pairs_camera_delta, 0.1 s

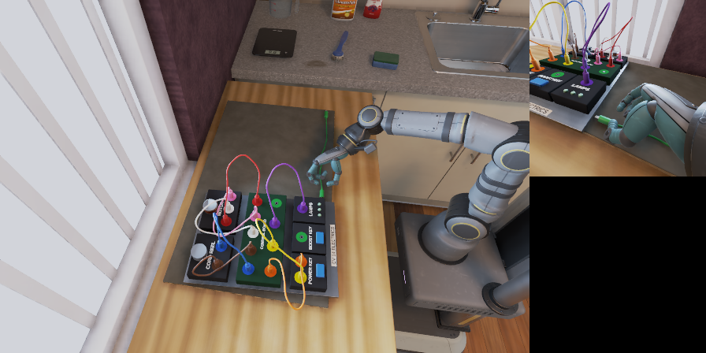R 158 27 852, -8 97 23, -99 -11 9, 10, tips 14 23 91, 14 55 91, 6 37 62. Base. Camera 1623, -1 -61 -79

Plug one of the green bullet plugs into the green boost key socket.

position x=+0 y=+7 z=+1 thumb thumb_x=+0 thumb_y=+0 thumb_z=+0 index index_x=+0 index_y=+0 index_z=+0 middle middle_x=+0 middle_y=+0 middle_z=+0
